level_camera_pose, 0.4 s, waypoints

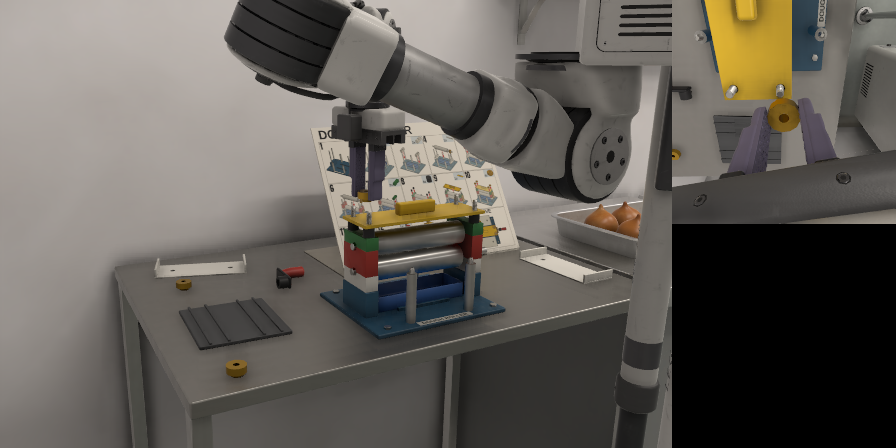R 45 191 939, 0 100 0, 63 0 -78, 26. Base. Camera 400, 0 25 97, 100 0 0
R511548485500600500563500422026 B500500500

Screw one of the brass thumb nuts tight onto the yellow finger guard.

R512548486500600500567500426000
